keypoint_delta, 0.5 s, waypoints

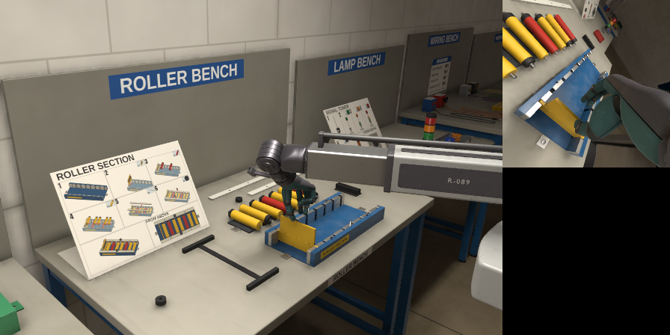R 143 586 1173, 14 98 -12, 64 1 77, 37, tips 15 22 122, 24 73 123, 7 73 123, -8 31 78, -18 32 70. Base. Camera 704, 0 35 94, 100 -1 0

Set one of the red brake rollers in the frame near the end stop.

R482488530549498513493498528t500499500i500499500m500500500r500500499l500500501 B500500500
